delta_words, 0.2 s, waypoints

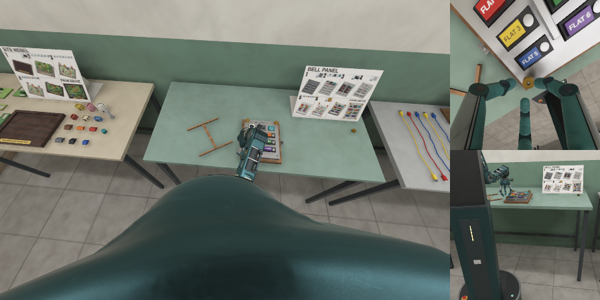R 108 778 414, 0 100 0, 29 0 -96, 37, tips 0 -27 152, 24 14 153, -24 14 152. Base. Head -7 62. Camera 1707, 0 88 47, 100 0 0

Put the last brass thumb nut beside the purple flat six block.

R left 36 up 8 away 11 tipnear 1 ccw 19 close 1t500500500i499499499m500500500 B500500500
